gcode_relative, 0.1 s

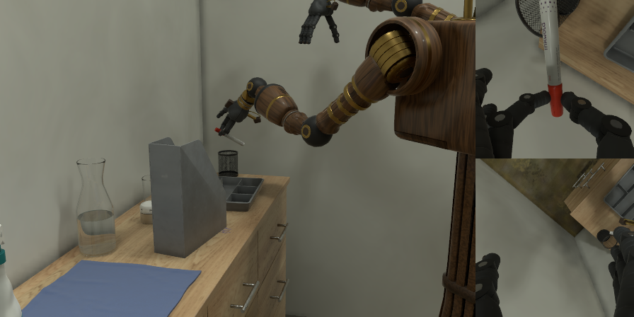R 666 20 539, 0 0 -100, 0 100 0, 126, tips 0 -75 145, 23 74 147, 0 74 147, -23 74 147. L 812 368 207, 63 29 -72, -73 52 -44, 10, tips 0 16 144, 23 -77 145, 0 -12 145, -23 -78 145. Camera -970 1295 580, 85 -47 -24, -49 -87 -1

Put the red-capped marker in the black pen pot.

T2 G91 G1 X13.0 Y-8.7 Z5.6 A5.0 B-1.2 C-4.4 S0.0
